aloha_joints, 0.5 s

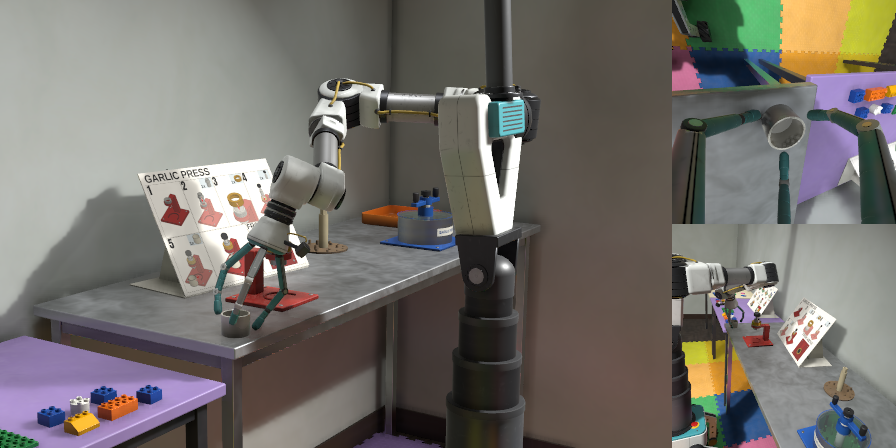R joints 99 -14 -114 108 60 -56 76, 375 358 34, 22 36 -91, 47 78 42, 76, tips 0 -44 200, 38 22 200, -38 22 200. Torso joints 317. Base. Camera -744 1829 551, 51 -84 -18, -85 -52 1
[1.719, -0.248, -1.986, 1.879, 1.042, -0.978, 1.333, 0.43, 0.000, -0.044, 0.200, 0.038, 0.022, 0.200, -0.038, 0.022, 0.200, 0.317, 0.000, 0.000, 0.000]

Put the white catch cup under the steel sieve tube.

[1.713, -0.247, -1.993, 1.877, 1.034, -0.976, 1.335, 0.33, 0.000, -0.034, 0.200, 0.029, 0.017, 0.200, -0.029, 0.017, 0.200, 0.317, 0.000, 0.000, 0.000]
